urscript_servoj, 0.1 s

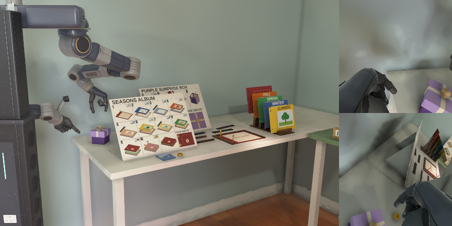R joints 42 67 -105 104 32 -105 124, 450 -225 179, 1 -2 -100, 50 -86 2, 33, tips 15 13 124, 15 80 126, 7 43 74, -10 40 66, -21 40 59. L joints -37 -2 -27 87 -52 -56 131, 374 -114 93, 37 -61 -70, -85 -52 1, 34, tips 15 -13 124, 15 -80 125, 7 -44 74, -10 -41 66, -22 -39 60. Torso joints 670. Base. Camera -1330 -572 568, 98 -1 -22, -1 -100 0
servoj([0.7398, 1.1614, -1.8306, 1.8130, 0.5588, -1.8287, 2.1664]) # right
rq_move(166) # right
set_thumb([0.015, 0.013, 0.124]) # right
set_index([0.015, 0.080, 0.126]) # right
set_middle([0.007, 0.043, 0.074]) # right
set_ring([-0.010, 0.040, 0.066]) # right
set_little([-0.021, 0.040, 0.059]) # right
servoj([-0.6530, -0.0355, -0.4679, 1.5241, -0.9157, -0.9848, 2.2783]) # left
rq_move(165) # left
set_thumb([0.015, -0.013, 0.124]) # left
set_index([0.015, -0.080, 0.125]) # left
set_middle([0.007, -0.044, 0.074]) # left
set_ring([-0.010, -0.041, 0.066]) # left
set_little([-0.022, -0.039, 0.060]) # left
set_torso([0.670])
set_base([0.000, 0.000, 0.0000])

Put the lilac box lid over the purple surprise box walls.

servoj([0.7421, 1.1692, -1.8161, 1.8228, 0.5683, -1.8414, 2.1573]) # right
servoj([-0.6511, -0.0450, -0.4657, 1.5372, -0.9175, -0.9849, 2.2720]) # left
rq_move(166) # left
set_ring([-0.010, -0.040, 0.065]) # left
set_base([0.000, 0.000, -0.0001])
